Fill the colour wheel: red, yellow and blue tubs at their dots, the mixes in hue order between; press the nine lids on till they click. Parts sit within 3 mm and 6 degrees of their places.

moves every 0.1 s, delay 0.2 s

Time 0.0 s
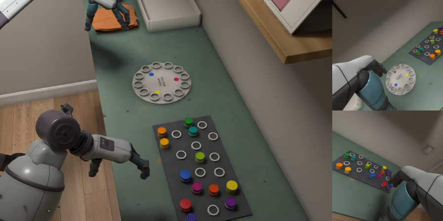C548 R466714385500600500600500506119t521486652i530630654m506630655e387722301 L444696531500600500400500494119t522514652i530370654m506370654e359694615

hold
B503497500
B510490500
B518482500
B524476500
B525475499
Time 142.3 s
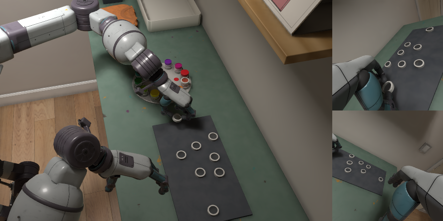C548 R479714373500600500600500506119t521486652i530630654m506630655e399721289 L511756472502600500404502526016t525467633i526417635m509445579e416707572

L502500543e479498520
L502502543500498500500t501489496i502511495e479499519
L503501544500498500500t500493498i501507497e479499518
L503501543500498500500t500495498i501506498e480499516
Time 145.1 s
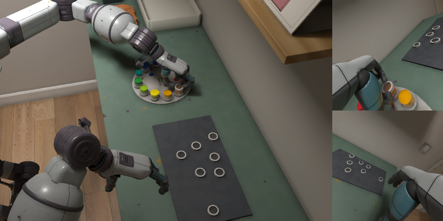C548 R479714373500600500600500506119t521486652i530630654m506630655e399721289 L514760514516599496403516520016t524467633i525417636m509444579e390711594

Lt501488496i502513494
hold
hold
L500501500
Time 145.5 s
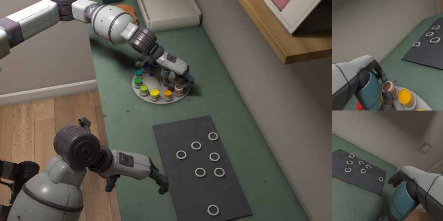C548 R479714373500600500600500506119t521486652i530630654m506630655e399721289 L514760514516599496403517520016t524467633i525417636m509444579e390711594

L500499500
L500498500e501495500
Lt501492497i502510495
L499501500t500495498i501507497
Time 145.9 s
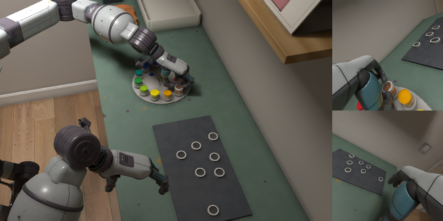C548 R479715373500600500600500506119t521486652i530630654m506630655e399721289 L514760514516599496403516520016t524467633i525417636m509444579e390711594

L499504500
L500503500
hold
Lt500493498i501508497
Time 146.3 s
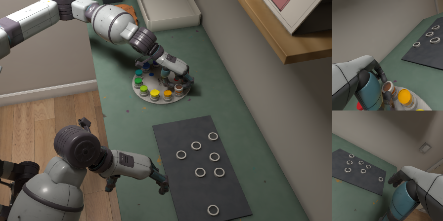C548 R479714373500600500600500506119t521486652i530630654m506630655e399721289 L514760514516599496403517520016t524467633i526417635m509444579e389710594

Lt501491497i502509496
Lt501489497i502511496
L500500500t501488496i502512495
L500499500i502513495
L501498500
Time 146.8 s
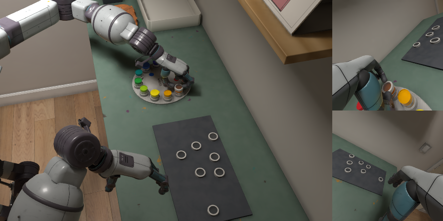C548 R479714373500600500600500506119t521486652i530630654m506630655e399721289 L514760514516599496403517520016t524467633i526417635m509444579e389710594

hold
L501501500
L500504500
hold
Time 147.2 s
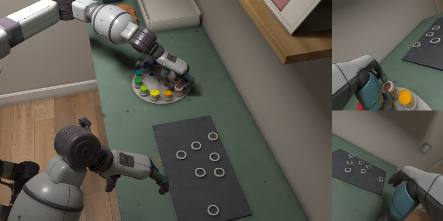C548 R479715373500600500600500506119t521486652i530630654m506630655e399721289 L514759514516599496403516520016t524467633i526417636m509444579e390710594

hold
hold
L500501500
L500499500
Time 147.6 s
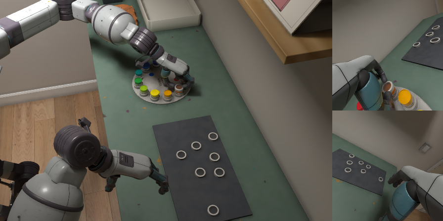C548 R479714373500600500600500506119t521486652i530630654m506630655e399721289 L514760514516599496403516520016t524467633i525417636m509444579e390710594

L500498500
L500499501
L499501501
L499504500
hold
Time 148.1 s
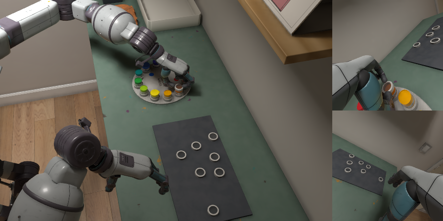C548 R479715373500600500600500506119t521486652i530630654m506630655e399721289 L514759514516599496403516520016t524467633i525417636m509444579e390710594

L500503500
hold
hold
L500501500
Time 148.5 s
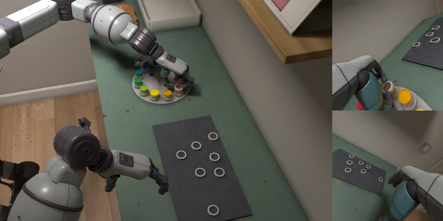C548 R479714373500600500600500506119t521486652i530630654m506630655e399721289 L514760514516599496404517520016t524467633i526417636m509444579e389710594

L500500500
L501499500
hold
L500501499
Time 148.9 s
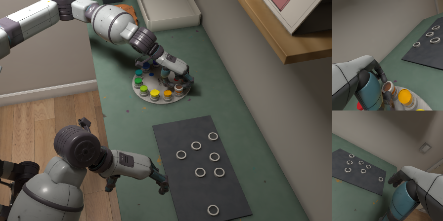C548 R479715373500600500600500506119t521486652i530630654m506630655e399721289 L514760514516599496403517520016t524467633i526417636m509444579e389710594

L500504499
hold
hold
hold
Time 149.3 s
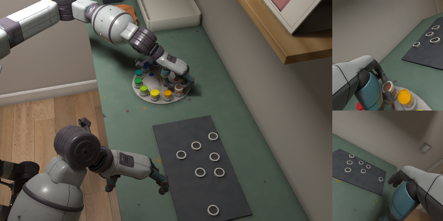C548 R479714373500600500600500506119t521486652i530630654m506630655e399721289 L514760514516599496403516520016t524467633i526417636m509444579e390710594

hold
L500498501
L500496501
L500499501
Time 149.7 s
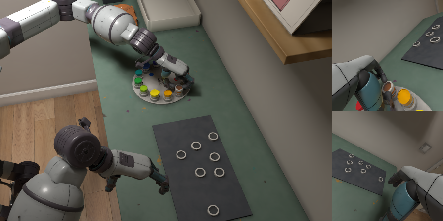C548 R479714373500600500600500506119t521486652i530630654m506630655e399721289 L514760514516599496403516520016t524467633i526417636m509444579e390711594

L500503500
hold
hold
hold
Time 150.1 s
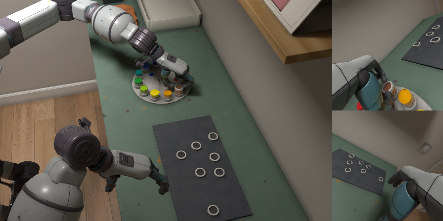C548 R479714373500600500600500506119t521486652i530630654m506630655e399721289 L514760514516599496403516520016t524467633i526417636m509444579e390711594

L500502500
L500503501t500491497i502510495
L500503501t500497499i501504499
L500501500t500501500i500499500
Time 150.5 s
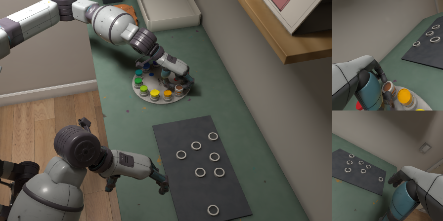C548 R479714373500600500600500506119t521486652i530630654m506630655e399721289 L514761514516599496403516520016t524467633i526417636m509444579e390711594

hold
Lt500501500
Lt500502500i500499500
Lt500504501i499496500
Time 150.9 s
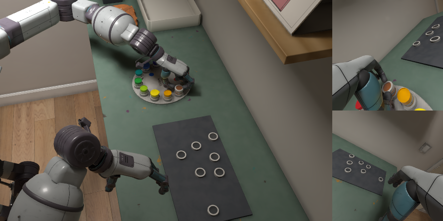C548 R479714373500600500600500506119t521486652i530630654m506630655e399721289 L514761514516599496403517520017t524468633i526416636m509444579e390711594

Lt500507501i499492500m500501504
Lt500505500m500502509
Li500497499m500502509
L500498500m500501509
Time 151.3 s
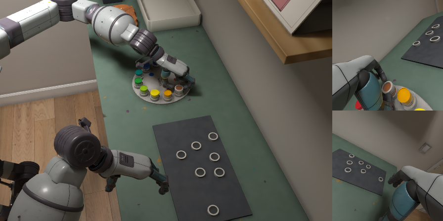C548 R479715373500600500600500506119t521486652i530630654m506630655e399721289 L514761514516599496403516520025t524473634i525410636m509445581e390711594

L502490498m500500506
L504482492500501501500
L511482479501503502500e521490487
L519487465501504502500e534492477
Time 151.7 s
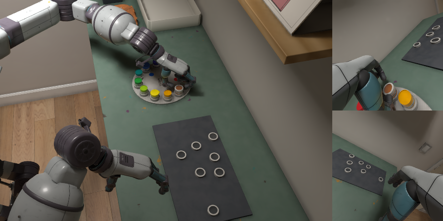C548 R479714373500600500600500506119t521486652i530630654m506630655e400721289 L514758514516599496403516520026t524474634i525409635m509446592e390711594

L525492455501505503500m500500501e539495471
L527497452501506503500e541499466
L527498451502506503500e542497462
L527500451502506503500e540498460
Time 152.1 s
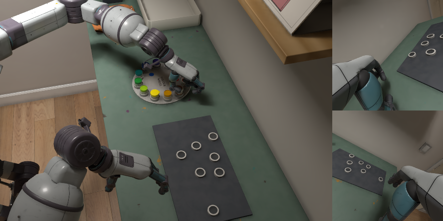C548 R479714373500600500600500506119t521486652i530630654m506630655e399721289 L523754498512599496404512527026t524474633i525409635m509446593e402708585

L527499450501506502500e538498458
L527500450501505502500e535499456
L526504451501505502500e533500454
L525509453501506502500e529502454
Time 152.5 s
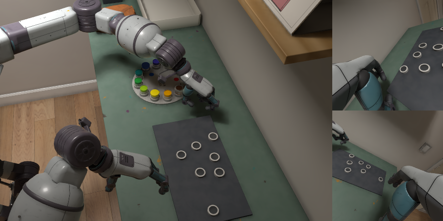C548 R479715373500600500600500506119t521486652i530630654m506630655e400721289 L534753477506600498407507536026t524474634i525409635m509446593e420707568

L521516462501505502500
L516521473501504501500
L509521486500502500500
L503516495500501500500
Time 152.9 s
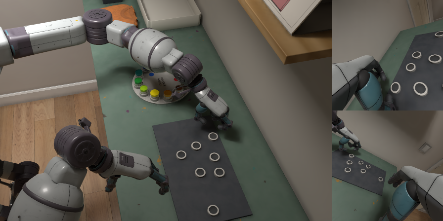C548 R479715373500600500600500506119t521486652i530630654m506630655e399721289 L544758458502600499410502543026t524474634i525409635m509446593e433707548

L500508501
L499503501
L500501500
hold
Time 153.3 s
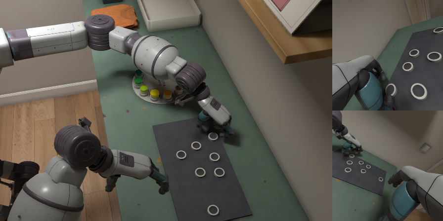C548 R479714373500600500600500506119t521486652i530630654m506630655e399721289 L545764456501600500410501545026t524474634i525409635m509446593e435711543

hold
hold
L500505500
L500510500
L500512500
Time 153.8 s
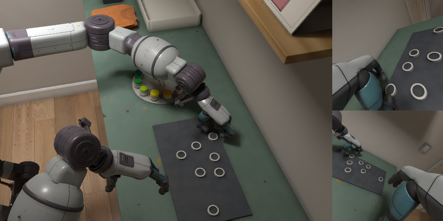C548 R479715373500600500600500506119t521486652i530630654m506630655e399721289 L546764456501600500410501545026t524474634i525409635m509446593e435711543

L500511500
L500512500e500503500
L500512500e500503500
L500508500e500503500
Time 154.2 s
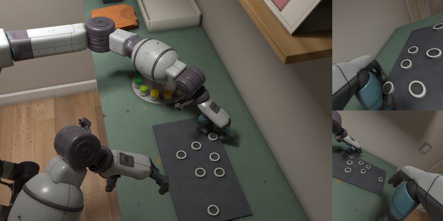C548 R480715373500600500600500506119t521486652i530630654m506630655e399721289 L546768456501600499410501545026t524474634i525409635m509446593e435714543

Lt500496500i500503501e499503500
Lt500495500i500504501
hold
Li500504501
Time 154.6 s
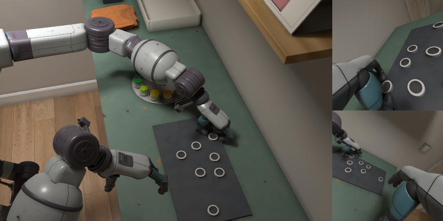C548 R479714373500600500600500506119t521486652i530630654m506630655e399721289 L545770456502600499410502544026t524474633i525409634m509446593e435714543

Li500504501
hold
Lt500497500i500505500
hold
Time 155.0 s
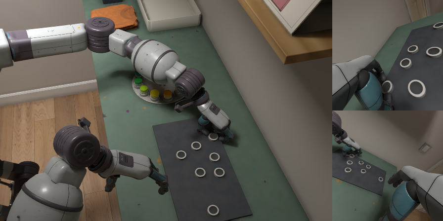C548 R479714373500600500600500506119t521486652i530630654m506630655e399721289 L546770456502600499410502544022t524471633i525411635m509446593e435714543

hold
Lt500497501
L499508501i500504501
hold
Lt500501500i500501500
Lt501496498i501506498m500500497
Lt501491497i501510497m500501496
